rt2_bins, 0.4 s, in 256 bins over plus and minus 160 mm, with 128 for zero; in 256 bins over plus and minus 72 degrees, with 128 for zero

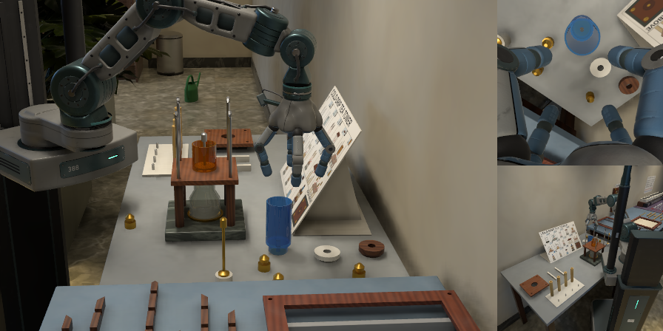R 616 250 934, -1 0 -100, 71 71 -1, 92, tips 0 -55 158, 55 0 157, 0 56 158, -55 0 157. Base. Camera 1495 -812 1459, -65 68 -35, 72 69 0

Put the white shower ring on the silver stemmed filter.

0 164 150 69 128 129 139 108 128 128 128 128 128 128 128 128 128 128 128 128 128 128 128
